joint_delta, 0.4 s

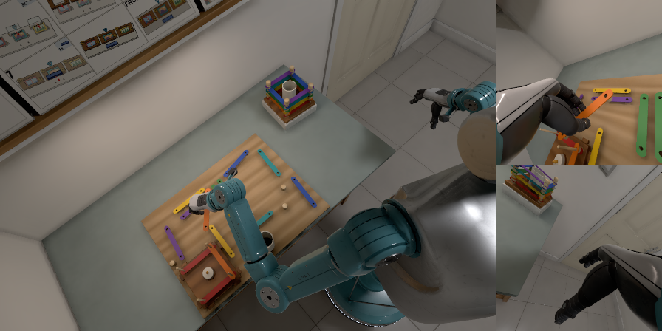R joints 13 17 -8 136 11 -104 18, 414 -228 168, 0 0 -100, 100 0 0, 96, tips 15 -12 123, 21 106 124, 4 106 125. L joints -5 43 28 112 13 -96 58, 353 597 155, 2 4 -100, -32 -95 -4, 15, tips 15 -33 124, 21 -63 125, 4 -63 125. Torso joints 339. Base. Camera -4 452 1070, 45 -4 -89, -31 -94 -12

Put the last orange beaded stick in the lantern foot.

R500500499500499500500500 L426486664509491425515485t500497499i500502499m500501500
